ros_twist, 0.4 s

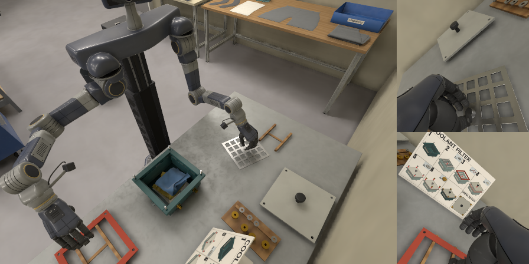R 430 -599 240, 9 0 -100, 100 1 9, 55, tips 15 12 124, 21 82 125, 4 82 125, -13 82 121, -28 84 109. L 559 142 35, 0 0 -100, -100 0 0, 12, tips 15 -34 124, 21 -60 125, 4 -61 125, -13 -61 122, -28 -63 110. Base. Camera 850 -464 916, -47 44 -76, 73 68 -5

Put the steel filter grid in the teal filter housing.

right_twist: {linear: {x: 0.000, y: 0.000, z: 0.000}, angular: {x: 0.00, y: 0.00, z: 0.00}}
right_gripper: {position: 0.055}
right_thumb: {thumb_x: 0.000, thumb_y: 0.000, thumb_z: 0.000}
right_index: {index_x: 0.000, index_y: 0.000, index_z: 0.000}
right_middle: {middle_x: 0.000, middle_y: 0.000, middle_z: 0.000}
right_ring: {ring_x: 0.000, ring_y: 0.000, ring_z: 0.000}
right_little: {little_x: 0.000, little_y: 0.000, little_z: 0.000}
left_twist: {linear: {x: -0.001, y: 0.001, z: -0.004}, angular: {x: 0.00, y: 0.00, z: 0.00}}
left_gripper: {position: 0.023}
left_thumb: {thumb_x: 0.000, thumb_y: 0.000, thumb_z: 0.000}
left_index: {index_x: 0.000, index_y: 0.000, index_z: 0.000}
left_middle: {middle_x: 0.000, middle_y: 0.000, middle_z: 0.000}
left_ring: {ring_x: 0.000, ring_y: 0.000, ring_z: 0.000}
left_little: {little_x: 0.000, little_y: 0.000, little_z: 0.000}
cmd_vel: {linear: {x: 0.000, y: 0.000}, angular: {z: 0.000}}
